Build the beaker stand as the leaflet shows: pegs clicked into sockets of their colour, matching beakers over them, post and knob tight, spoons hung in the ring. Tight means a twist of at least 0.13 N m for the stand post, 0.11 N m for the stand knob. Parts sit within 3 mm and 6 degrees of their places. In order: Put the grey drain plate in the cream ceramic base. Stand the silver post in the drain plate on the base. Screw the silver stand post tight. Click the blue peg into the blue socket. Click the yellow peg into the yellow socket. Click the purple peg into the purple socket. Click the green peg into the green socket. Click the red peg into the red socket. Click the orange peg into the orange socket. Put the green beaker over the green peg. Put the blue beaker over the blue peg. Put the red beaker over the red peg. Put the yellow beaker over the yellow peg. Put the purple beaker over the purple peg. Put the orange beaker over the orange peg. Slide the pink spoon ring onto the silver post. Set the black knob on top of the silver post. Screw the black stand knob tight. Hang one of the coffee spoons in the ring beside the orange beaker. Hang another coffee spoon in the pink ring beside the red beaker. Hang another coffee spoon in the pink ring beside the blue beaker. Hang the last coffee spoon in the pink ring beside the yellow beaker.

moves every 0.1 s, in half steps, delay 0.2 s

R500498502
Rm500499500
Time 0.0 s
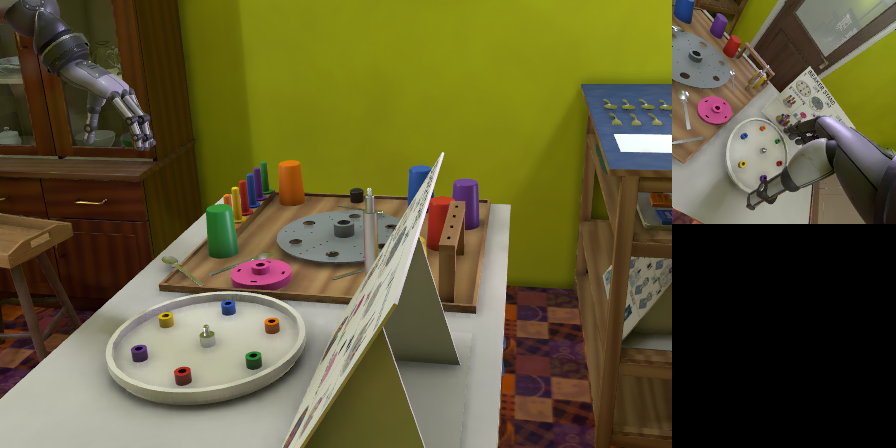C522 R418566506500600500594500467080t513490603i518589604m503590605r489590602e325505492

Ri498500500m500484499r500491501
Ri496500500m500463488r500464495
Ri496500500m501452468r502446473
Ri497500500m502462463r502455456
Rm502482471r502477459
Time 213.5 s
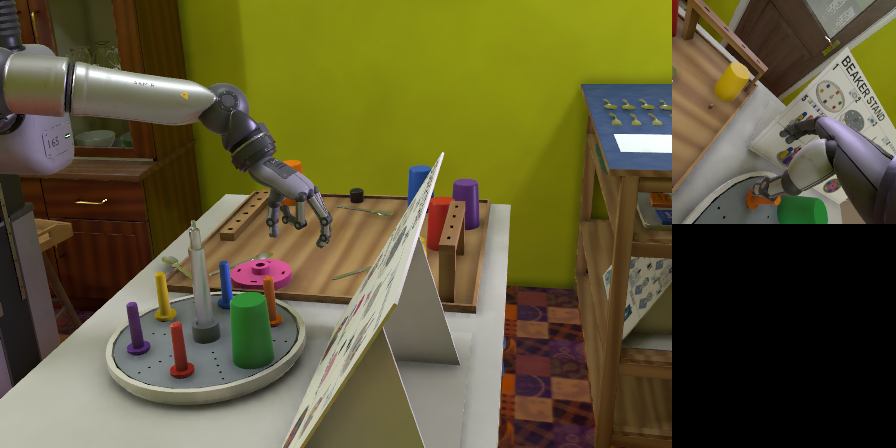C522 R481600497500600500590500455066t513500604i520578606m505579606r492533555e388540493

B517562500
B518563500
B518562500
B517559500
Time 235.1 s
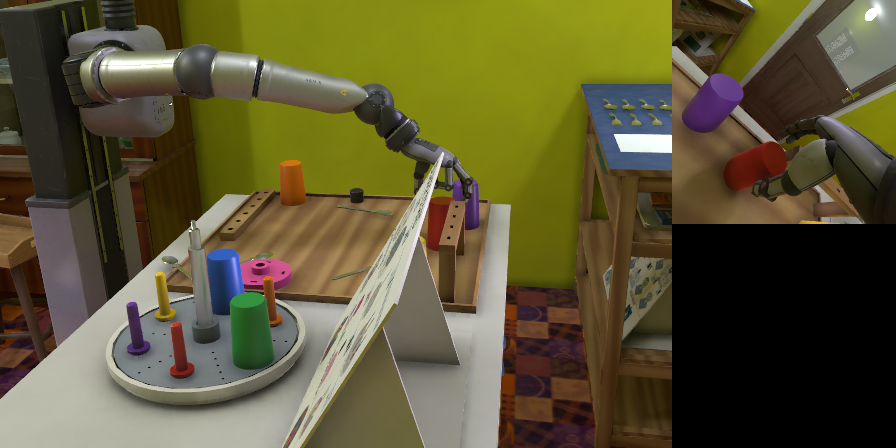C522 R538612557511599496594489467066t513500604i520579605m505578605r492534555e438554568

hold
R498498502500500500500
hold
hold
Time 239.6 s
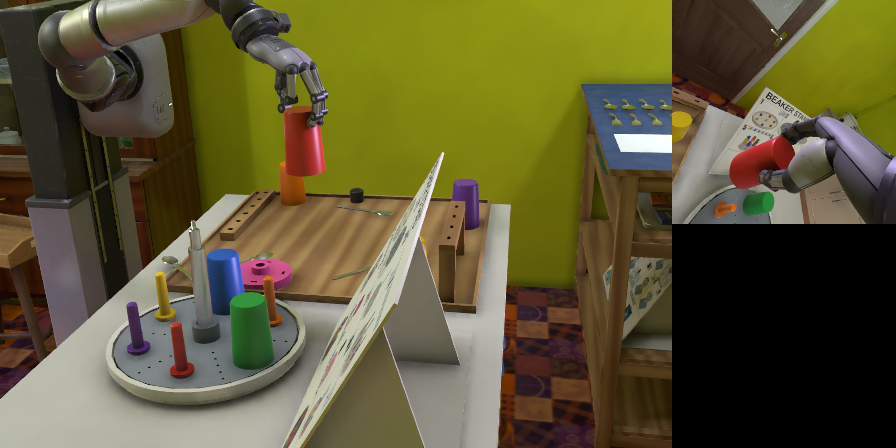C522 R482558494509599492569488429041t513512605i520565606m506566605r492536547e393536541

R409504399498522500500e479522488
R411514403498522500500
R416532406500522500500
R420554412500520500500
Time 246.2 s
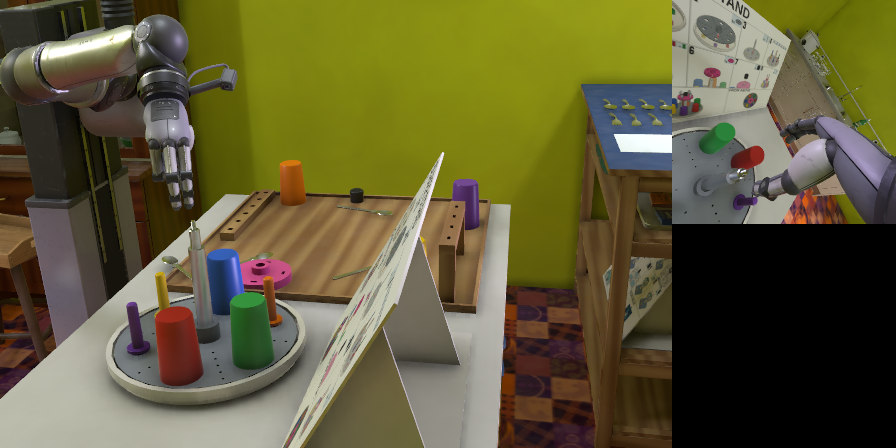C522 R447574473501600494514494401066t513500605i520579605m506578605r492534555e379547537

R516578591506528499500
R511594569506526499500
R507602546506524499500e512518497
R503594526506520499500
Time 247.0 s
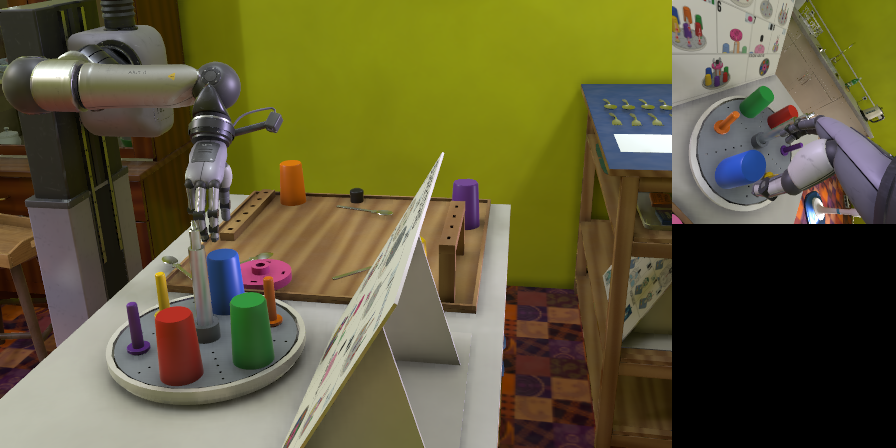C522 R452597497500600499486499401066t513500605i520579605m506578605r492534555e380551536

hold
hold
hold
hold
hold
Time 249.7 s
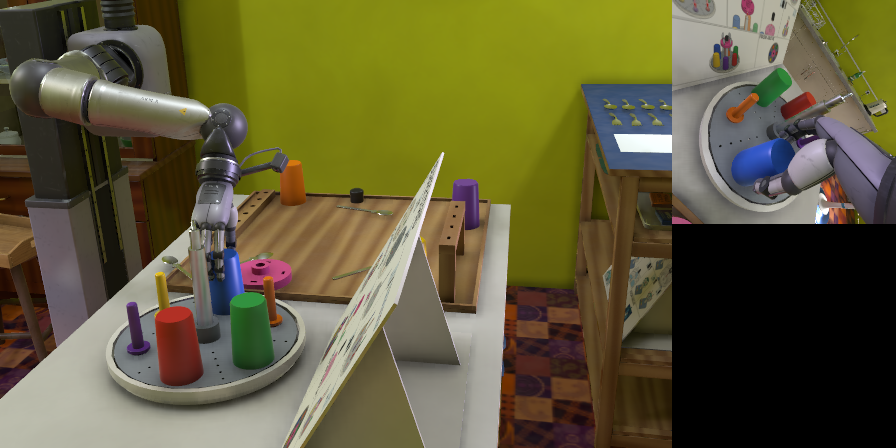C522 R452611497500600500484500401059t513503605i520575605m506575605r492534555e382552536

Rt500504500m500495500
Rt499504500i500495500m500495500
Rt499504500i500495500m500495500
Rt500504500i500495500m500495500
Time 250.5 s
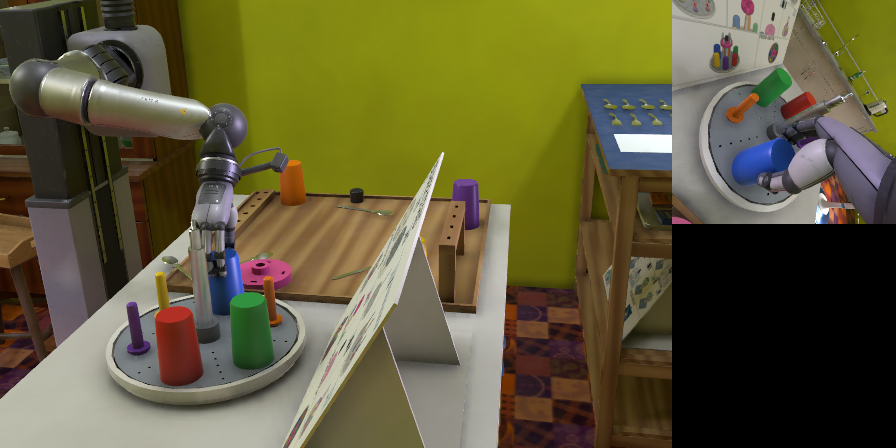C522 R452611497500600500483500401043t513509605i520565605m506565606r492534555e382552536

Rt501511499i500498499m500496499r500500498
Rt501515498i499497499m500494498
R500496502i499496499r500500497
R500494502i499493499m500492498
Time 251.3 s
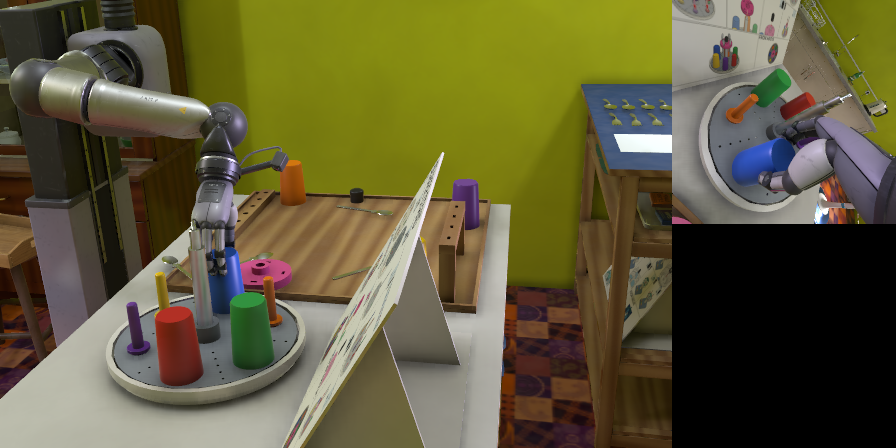C522 R452610497500600500484500401040t513510604i520563605m506564605r492534552e382552536

Ri500495499m499493499r500500498
hold
hold
R498500504t500513499r500501498
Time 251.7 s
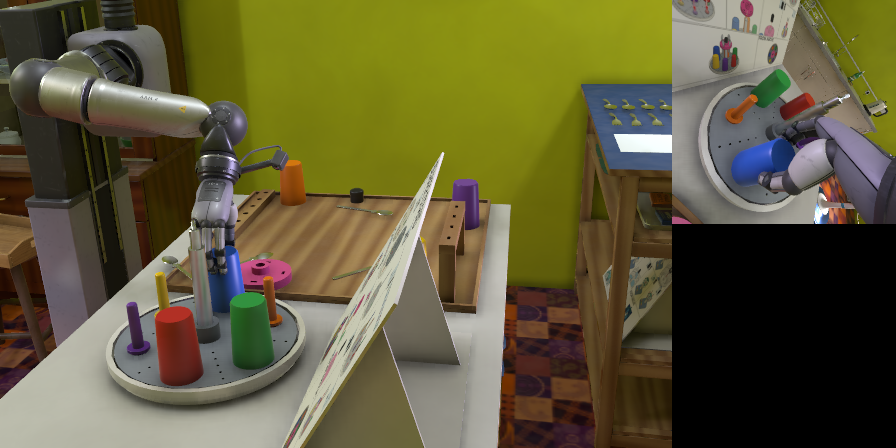C522 R452610497500600500484500401040t513510604i520563605m505564605r492534549e382552536

R498502504500500498500
R498504504
R500506502
Rr500501499
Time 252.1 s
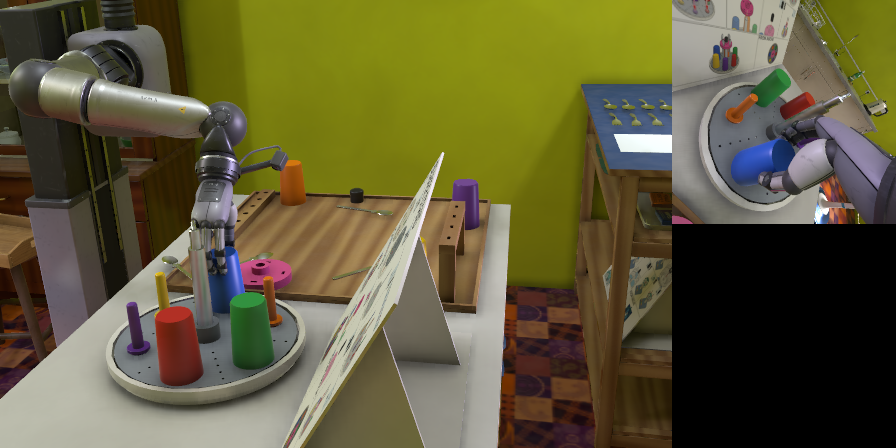C522 R452610497500600500483500401040t513510604i520563605m505564606r492535547e382552536

R500502502
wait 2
Rt500506500i499497500m500496499
Rt499500500i500500501m500500501
Rt500499500i500502500m500502500
Rt500498500i500503500m500503500
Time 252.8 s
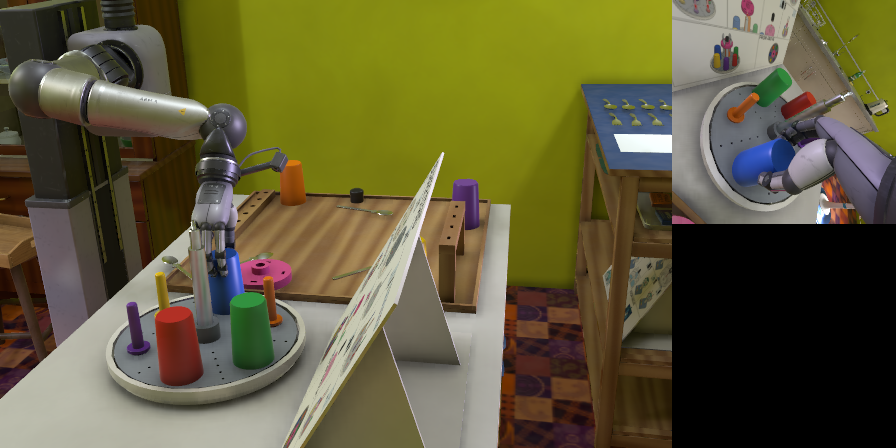C522 R452611497501600500484500401041t513509605i520563605m505564606r492536546e382552536

Rt500497500i500504500m500504500
Rt500492500i500509500m500510500r500499502
Rt500491500i500512500m500512500r500498505
Rt500494500m500510499r500497506
Ri500506500r500498505
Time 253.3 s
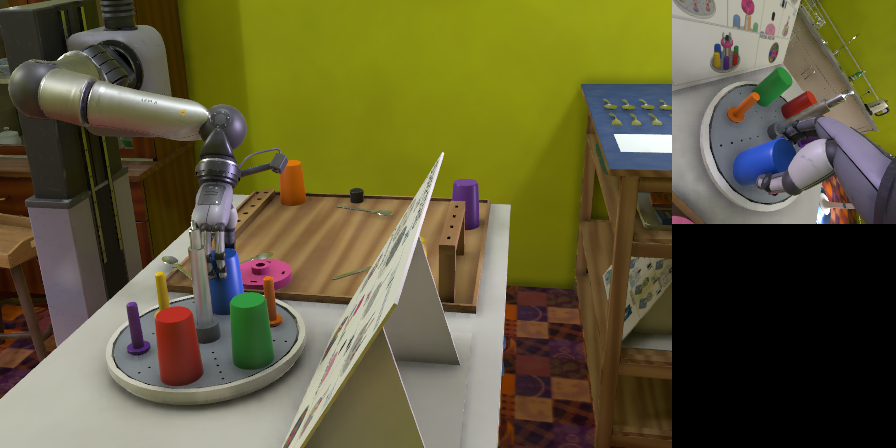C522 R452611497501600500483500401050t513506605i520568606m505569606r492536547e382552536

Rr500500504
Rr500501503
hold
R500490502
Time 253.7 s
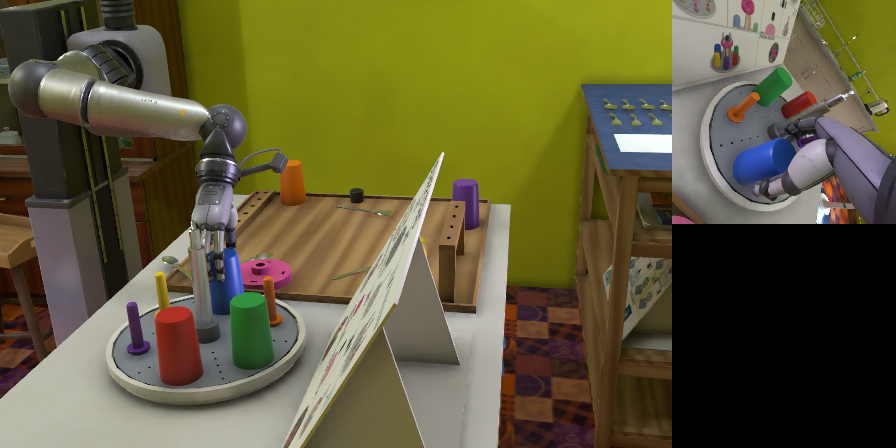C522 R452611497501600500483500401066t512500605i520578606m505579605r492533553e382552536

R500478502r500500501
R500456502
R504432504
R517420506498496500500
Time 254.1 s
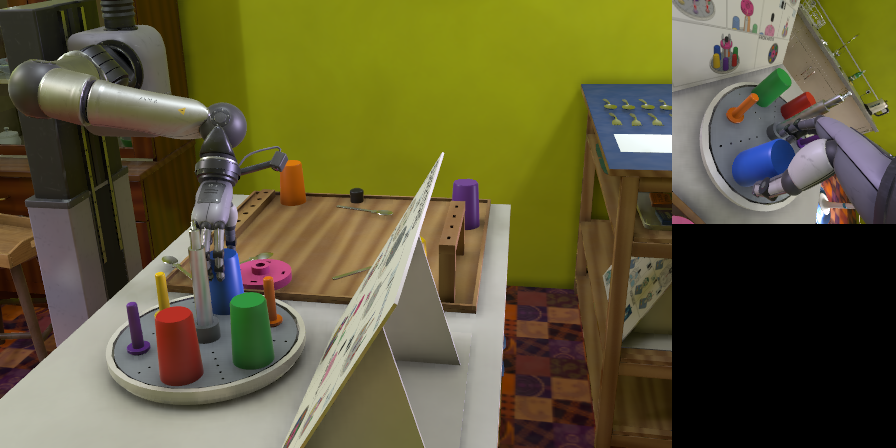C522 R452610497501600500483500401066t512500605i520578606m505579605r492534555e382552536

R538422512496490500500
R564440519492482501500
R591464526490474501500
R610484532488468501500e581466521
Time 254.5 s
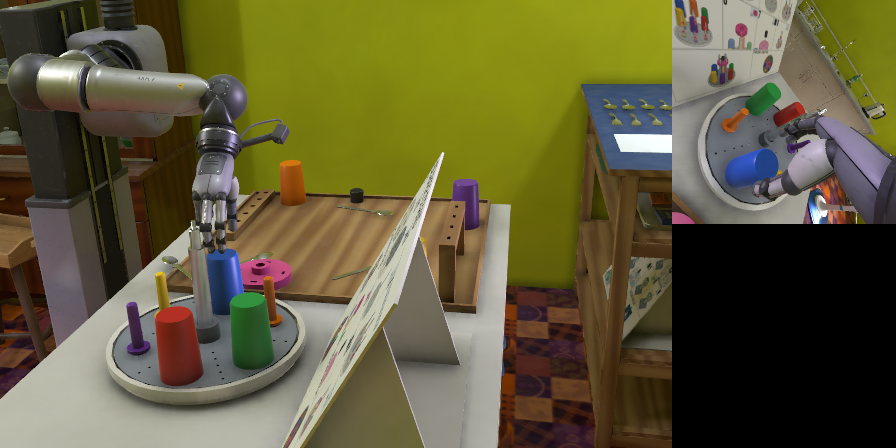C522 R454599498501600499486499401066t512500605i520578606m505579605r492534556e383549536

R620494535488466501500e589474527
R623500537488464499500e592482530
R625504537488464497500e590490535
R623508537488464497500e586500537
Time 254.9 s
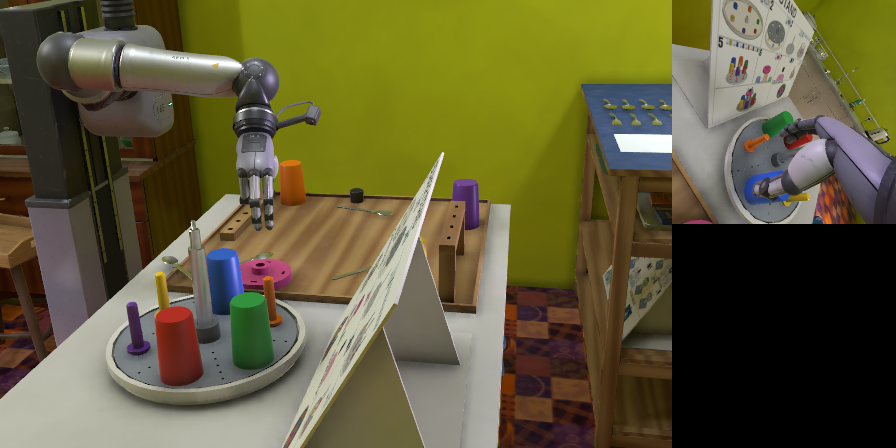C522 R471594502500600493502493400066t512500605i520578606m505579605r492534556e395542539

R623512537485464496500
R620518535485464496500
R618522536487464495500
R614528534487466495500
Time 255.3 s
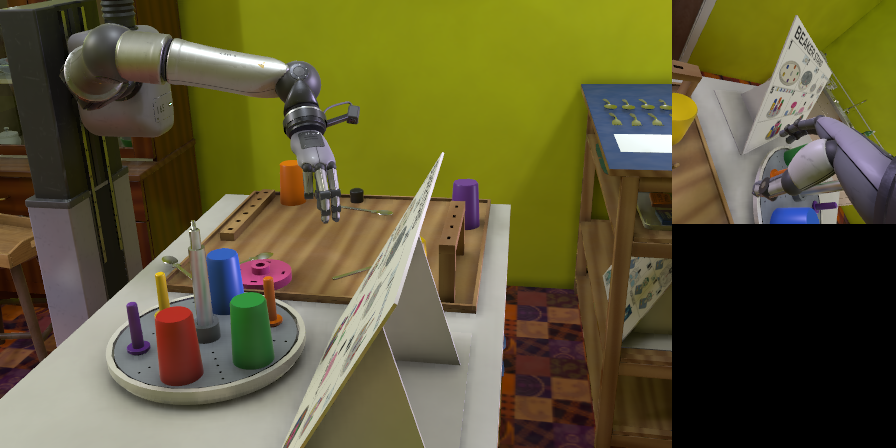C522 R492595507503599486522486404066t512500605i520578606m505579605r492534556e411541545

R606532531489468493500
R589532527489472493500
R564526519491478495500
R539516512494486497500
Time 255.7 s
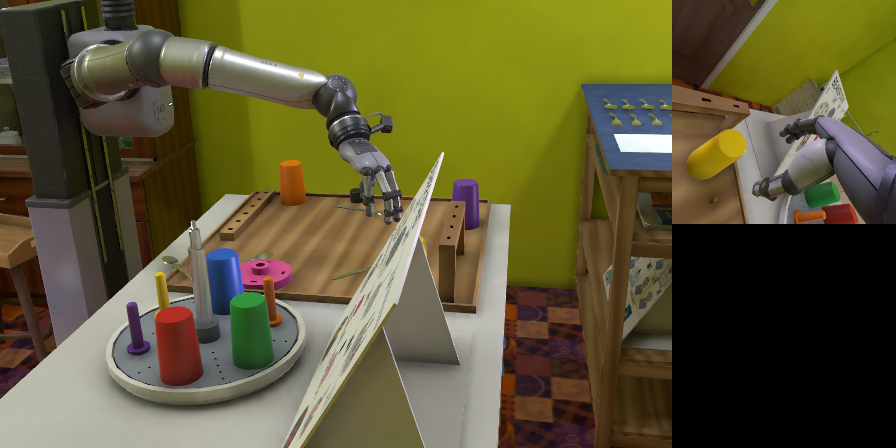C522 R512600512509598480541479411066t512500605i520578606m505579605r492534556e425546554

R519508506
hold
R500498502
hold
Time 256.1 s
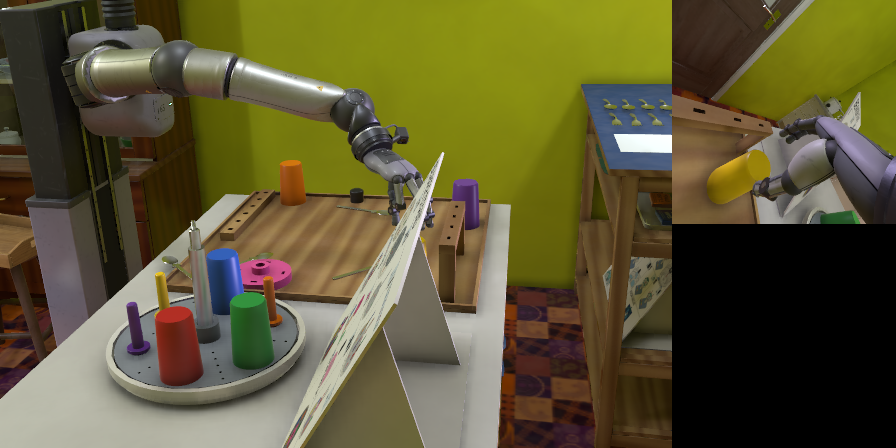C522 R521604514513597478549474417066t512500605i520578606m505579605r492534556e431551559

hold
hold
hold
R496496502
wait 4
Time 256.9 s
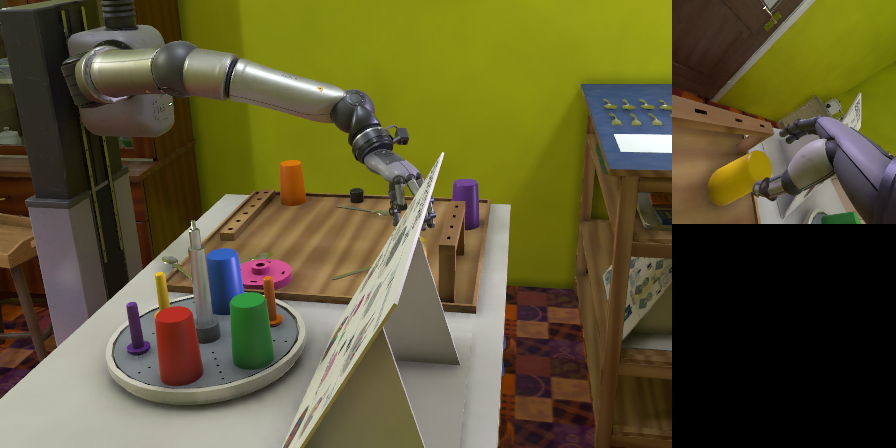C522 R521604514513597478549474417066t512500605i520578606m505579605r492534556e431551559

R498508502
R498520502
R498538502
R498548502
R498548504
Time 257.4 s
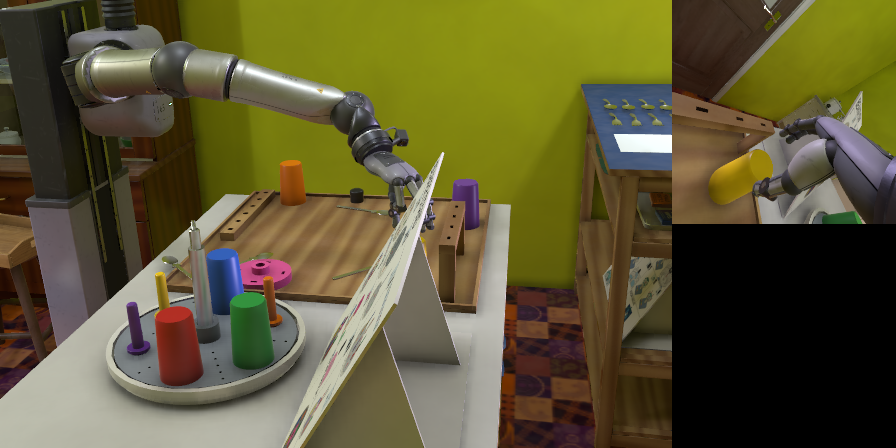C522 R521605514513597478549474417066t512500605i520578606m505579605r492534556e431551559

R498538504
R498522502
hold
R498502502
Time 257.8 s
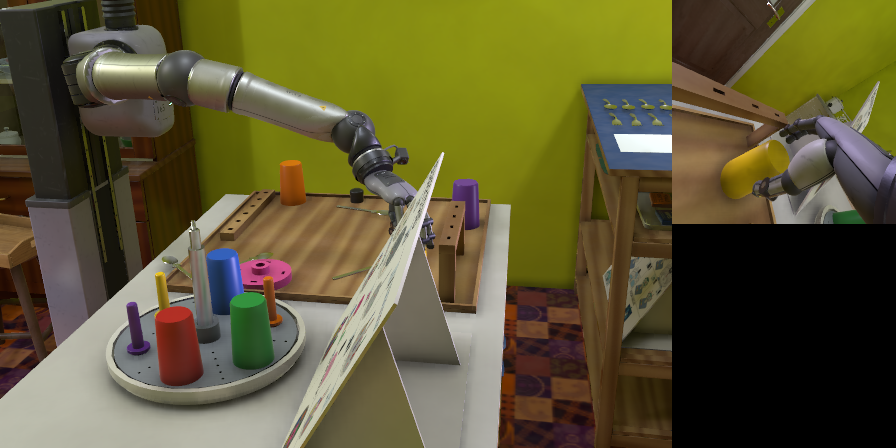C522 R521613514513597478549474417066t512500605i520578606m505579605r492534556e433555560

hold
hold
hold
Rt500504500i499496500m500495500
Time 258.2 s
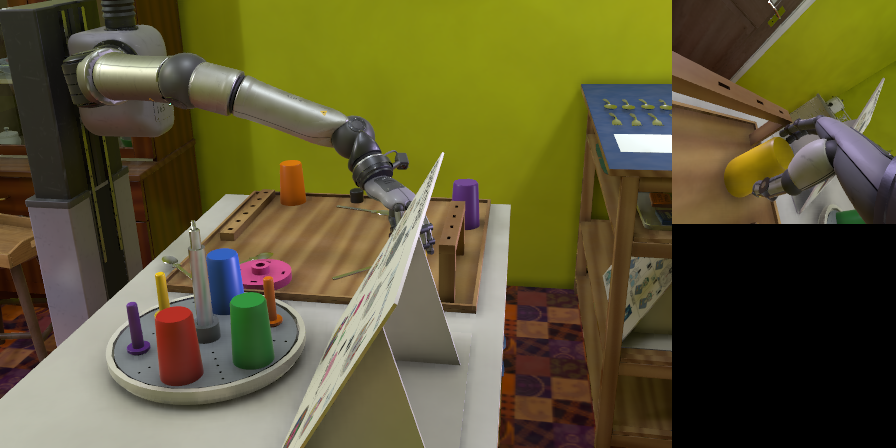C522 R521615514513597478549474417066t512500605i520578606m505579605r492534556e433556560

hold
Rt500504500m500495500
Rt500504500i500496500m500495500
Rt500504500i500496500m500495500
Rt500504500i500496500m500495500
Rt500504500i500496500m501495500
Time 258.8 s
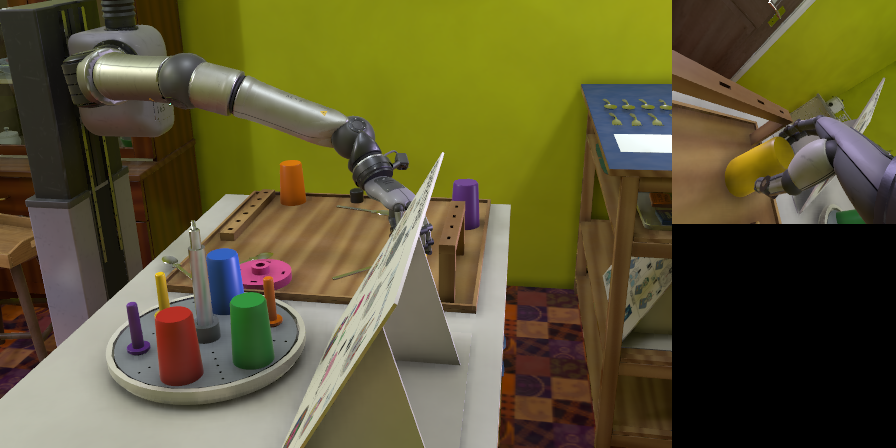C522 R521615514513597478549474417057t513504605i520574606m505573605r492534556e433556560

Rt500504500i500496500m501495500
Rt500504500i500496500m500495500
Rt500504500i500495500m500498500
Rt500499500i500495500m500501500
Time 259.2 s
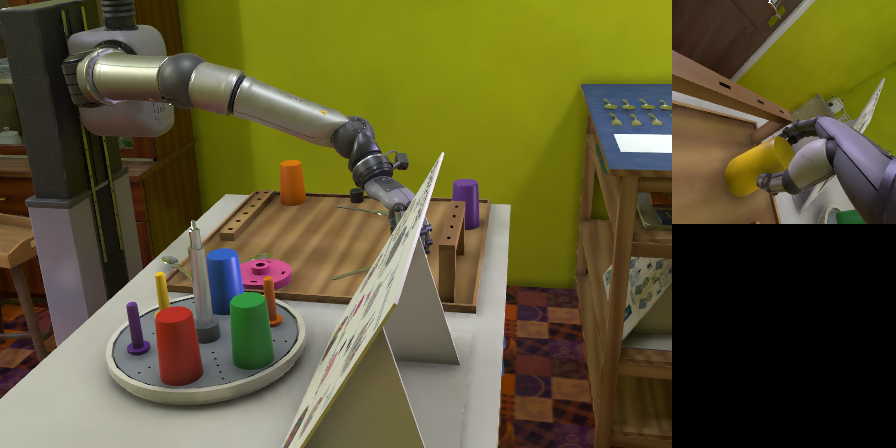C522 R521615514513597478549474417047t513508605i520569606m505567605r492534556e433556560

Ri500498500m500501500
Rt500505500m500497500
Rt501511499i500497499m500495499r500500498
Rt501514499i500495499m500493499
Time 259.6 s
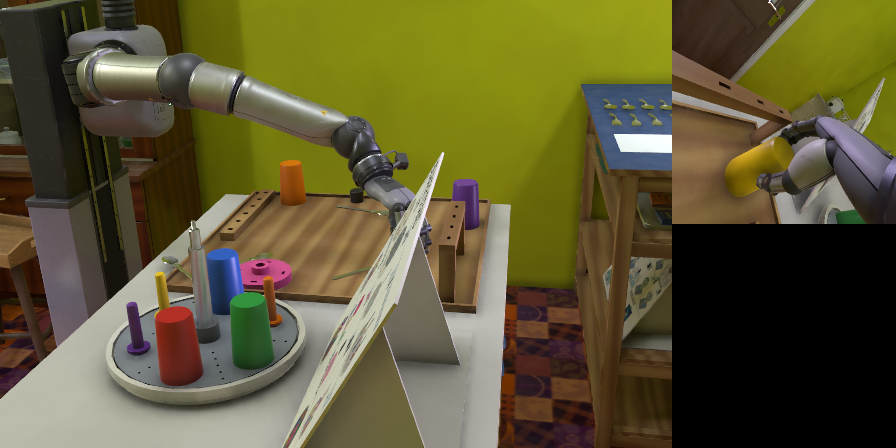C522 R521615514513597478549474417046t513507605i520566606m505567605r492534556e433556560

Rt501512499r500500497
R496492500t501512498i499493499m500493498e493502493
R492480499500502500500r500500498
R477464496500508500500t500512499r500500498
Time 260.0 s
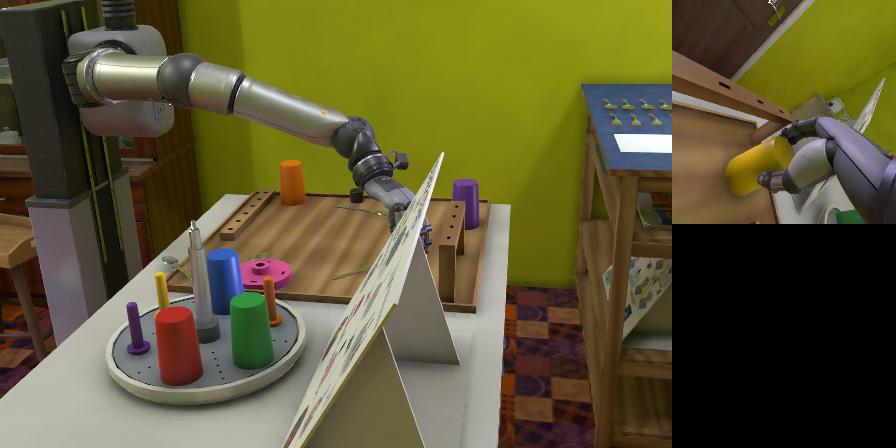C522 R521615514513597478549474417043t513510605i520566605m505566605r492534553e433556560

R457446491500518500500m500494499r500500498
R434434485500530500500
R413432479500538500500t501513499i500495500r500500498
R401432474500544500500
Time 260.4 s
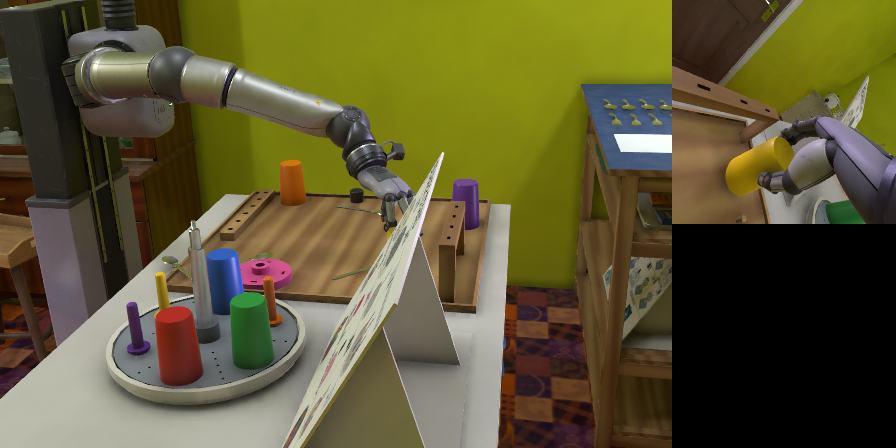C522 R517609513512597477544474414042t513510605i520565605m506565605r492534551e430552557

R395434473500546500500e440458462
R393434473500548500500r500501498
R393434473500548500500
R393436473500550500500
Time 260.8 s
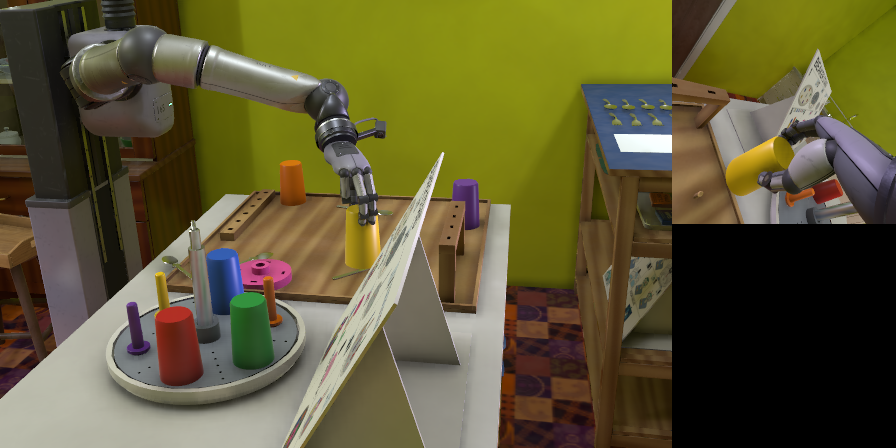C522 R500598509506597475521474406042t513510605i520565606m506565605r492534549e421543551

R390438472500550502500
R388446472500550502500r499501499
R386458470500548502500e443492476
R384474470500548502500e439502474
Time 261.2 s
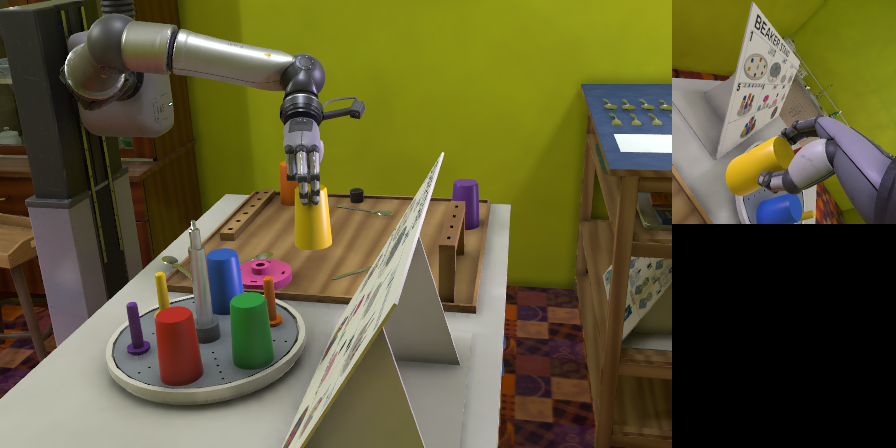C522 R482588504499597474494474404042t513510605i520565606m506565605r492535548e410538547

R380488469500548502500e437512473
R378494467500548500500e435518473
R378498467500548500500
R378500467500548500500
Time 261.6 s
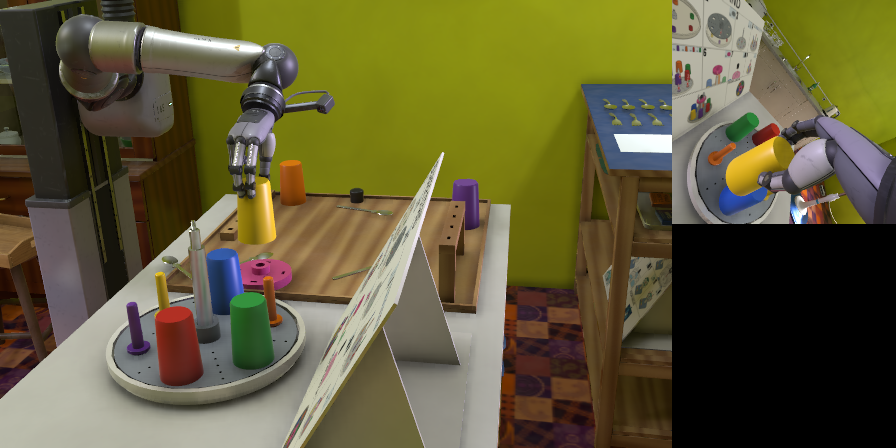C522 R462584498492597476468474409042t513510605i520565606m506565605r491536547e400537542

R378502469500548502500e440508486
R388508470500548502500e451500493
R405518476500546502500e468496497
R430528481500540502500e486498500
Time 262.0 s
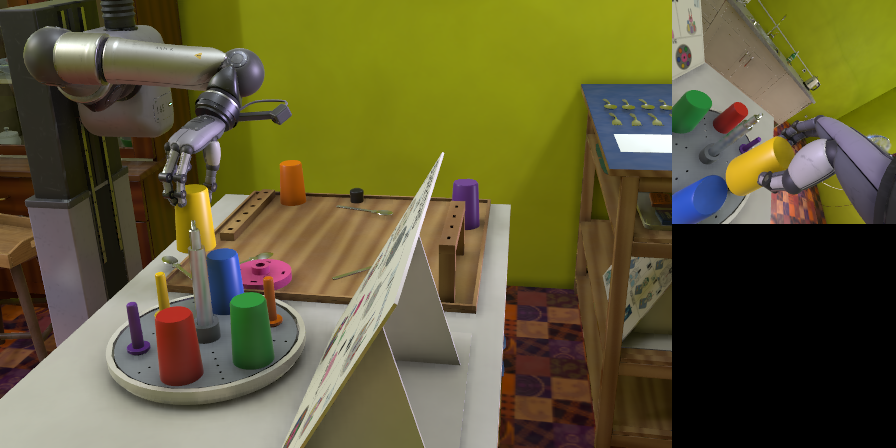C522 R442584493486597479444475421042t513510605i520565606m506565605r491536547e389541539

R457532489500530502500e504500500
R479526496498520500500e508498501
R492516501e508498501
hold
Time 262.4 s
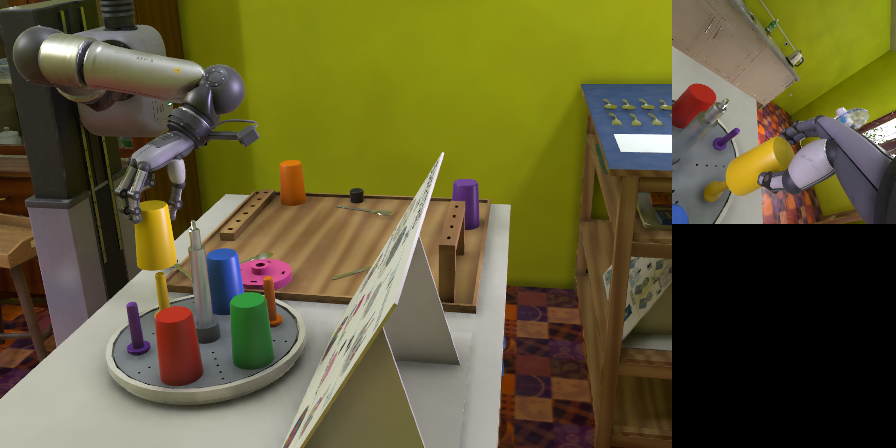C522 R430589490481597483428475435042t513510605i520565606m506565605r491536547e385540538

hold
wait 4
R502498502
hold
hold
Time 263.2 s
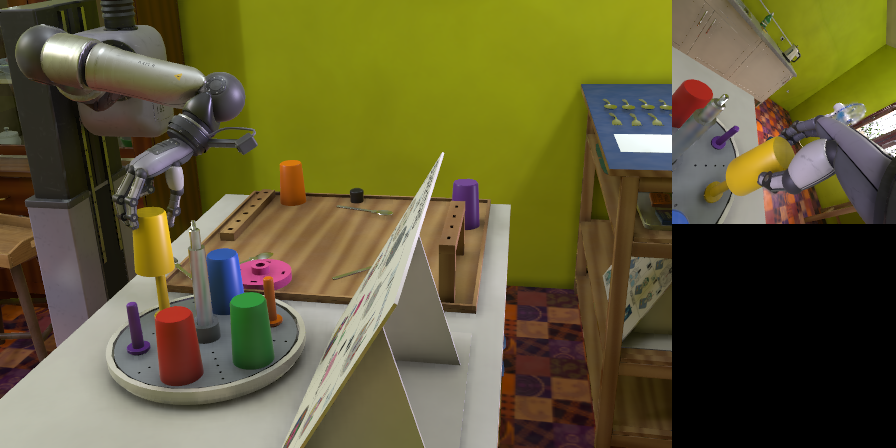C522 R430590490481597483426474437042t513510605i520565606m506565605r491536547e386540539

hold
hold
R500506502502500498500
R500516502e500498502
R500538502502500496500e504498502
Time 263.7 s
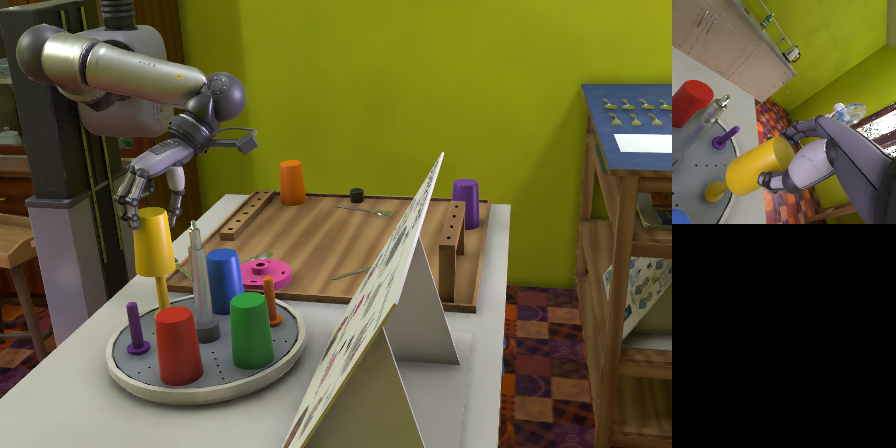C522 R430591490481597483426474437042t513510605i520565606m506565605r491536547e386540539

R500558504502500496500
R500574504502500496500
R498580502
R498566502
